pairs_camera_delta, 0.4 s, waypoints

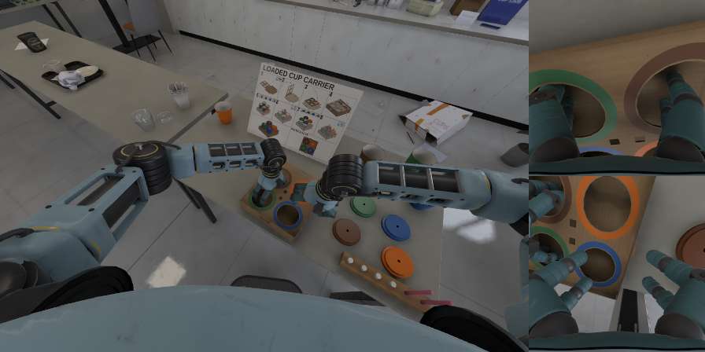R 140 87 563, -9 40 91, 92 39 -8, 64, tips 19 -40 124, 19 40 124, -19 40 124, -19 -40 123. L 22 60 694, 0 55 83, 72 -58 38, 112, tips 18 66 131, 19 -66 131, -19 -66 131, -19 66 131. Base. Head 6 56. Camera 630, 0 -56 -83

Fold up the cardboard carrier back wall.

R: position x=+50 y=-75 z=+65 rotation rx=-4.1 ry=+7.8 rz=+3.6 grip=+1 thumb thumb_x=+0 thumb_y=+0 thumb_z=+0 index index_x=+0 index_y=-1 index_z=+0 middle middle_x=+0 middle_y=+0 middle_z=+0 ring ring_x=+0 ring_y=+0 ring_z=+0 | L: position x=+1 y=+2 z=+0 rotation rx=-0.1 ry=+1.8 rz=+2.8 thumb thumb_x=+0 thumb_y=-1 thumb_z=+0 index index_x=+0 index_y=+0 index_z=+0 middle middle_x=+0 middle_y=+0 middle_z=+0 ring ring_x=+0 ring_y=+0 ring_z=+0 | base forward=+0 left=+0 turn_left=+0.0
